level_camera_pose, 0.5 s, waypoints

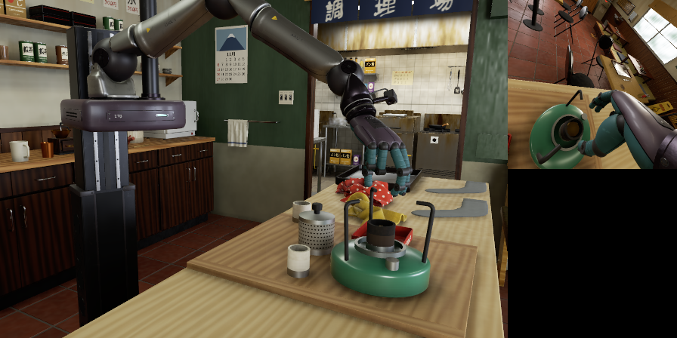R 253 162 760, 0 100 0, 41 0 -91, 67, tips 15 6 124, 24 88 125, 6 88 125, -10 40 66, -21 39 60. Base. Camera 368, 0 17 98, 100 -1 0
R563540440500600500541500409067t500500500i500500500m500500500r500500500l500500500 B500500500

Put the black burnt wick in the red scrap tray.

R563559440500600500541500409065t500501500i499499500m500499500r500500499
